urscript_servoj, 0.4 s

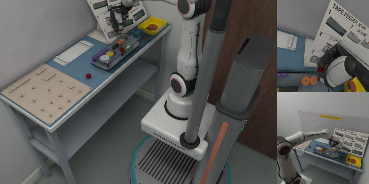R joints 21 -1 112 -17 38 2, 588 -192 103, -1 0 -100, 89 -46 -1, 15, tips 22 50 175, 34 86 177, 9 87 177, -14 61 80, -31 59 72. Torso joints 384. Base. Camera -232 810 872, 40 -59 -70, -83 -56 0
servoj([0.3587, -0.0252, 1.9593, -0.3040, 0.6670, 0.0374])
rq_move(227)
set_thumb([0.022, 0.050, 0.175])
set_index([0.034, 0.086, 0.177])
set_middle([0.009, 0.087, 0.177])
set_ring([-0.014, 0.061, 0.080])
set_little([-0.031, 0.059, 0.072])
set_torso([0.384])
set_base([0.000, 0.000, 0.0000])

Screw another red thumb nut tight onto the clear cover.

servoj([0.5306, -0.0089, 1.9470, 0.1729, 0.7110, -0.7519])
rq_move(254)
set_thumb([0.024, 0.074, 0.166])
set_index([0.032, 0.074, 0.173])
set_middle([0.008, 0.075, 0.172])
set_ring([-0.014, 0.061, 0.079])
set_base([0.000, 0.000, -0.0002])
